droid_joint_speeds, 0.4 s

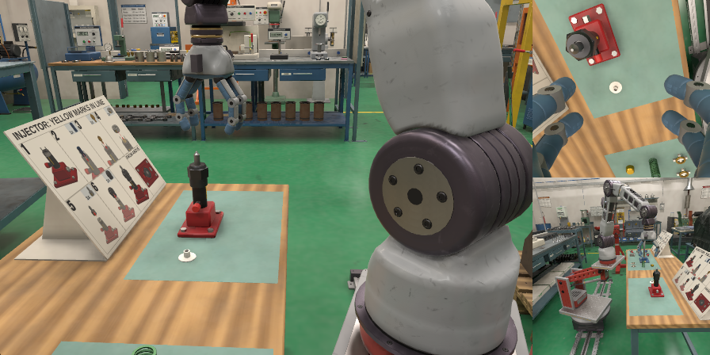R joints 30 17 106 0 57 147, 726 -252 256, 1 0 -100, -100 -4 -1, 78, tips 19 -48 147, 18 46 146, -18 47 146, -18 -46 147. Torso joints 380. Base. Camera 314 439 432, 37 -86 -34, -92 -39 -1

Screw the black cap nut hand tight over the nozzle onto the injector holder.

[0.00, -0.03, 0.06, 0.00, -0.05, 0.00, 0.29, 0.000, -0.004, 0.000, 0.000, 0.005, 0.000, 0.000, 0.004, 0.000, 0.000, -0.005, 0.000, 0.000, 0.000, 0.000, 0.000]
